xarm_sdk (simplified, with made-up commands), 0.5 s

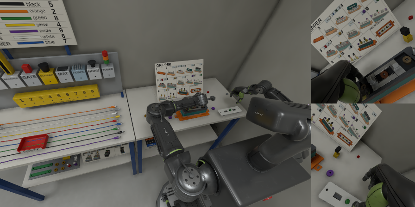R 476 -419 139, -1 -2 -100, 100 -2 -1, 37, tips 15 12 125, 15 83 126, 6 44 74, -10 40 66, -21 39 59. L 519 -73 80, 2 0 -100, -100 0 -2, 3, tips 15 -34 124, 16 -60 125, 7 -44 67, -10 -42 60, -21 -41 54. Base. Camera -40 387 815, 65 -24 -72, -29 -96 7
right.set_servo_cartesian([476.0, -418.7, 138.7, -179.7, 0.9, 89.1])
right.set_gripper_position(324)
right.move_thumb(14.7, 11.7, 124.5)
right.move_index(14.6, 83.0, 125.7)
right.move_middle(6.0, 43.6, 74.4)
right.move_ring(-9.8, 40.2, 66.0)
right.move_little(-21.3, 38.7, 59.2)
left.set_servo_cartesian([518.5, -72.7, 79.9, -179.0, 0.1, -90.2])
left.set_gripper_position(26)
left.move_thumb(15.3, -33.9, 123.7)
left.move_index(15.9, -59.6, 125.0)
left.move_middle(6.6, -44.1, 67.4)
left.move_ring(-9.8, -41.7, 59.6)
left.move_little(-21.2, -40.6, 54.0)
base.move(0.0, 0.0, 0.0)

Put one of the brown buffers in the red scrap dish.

right.set_servo_cartesian([492.0, -384.1, 137.5, -179.2, 0.3, 89.2])
right.set_gripper_position(73)
right.move_thumb(14.6, 32.1, 124.6)
right.move_index(14.7, 63.5, 125.8)
right.move_middle(6.1, 43.6, 74.3)
right.move_ring(-9.9, 40.2, 66.2)
right.move_little(-20.7, 38.9, 59.3)
left.set_servo_cartesian([518.3, -72.4, 87.0, -179.0, 0.1, -90.3])
left.set_gripper_position(0)
left.move_thumb(14.9, -37.3, 122.7)
left.move_index(16.2, -56.8, 124.2)
left.move_middle(6.5, -44.1, 67.0)
left.move_ring(-9.8, -41.8, 59.6)
left.move_little(-21.2, -40.8, 54.0)
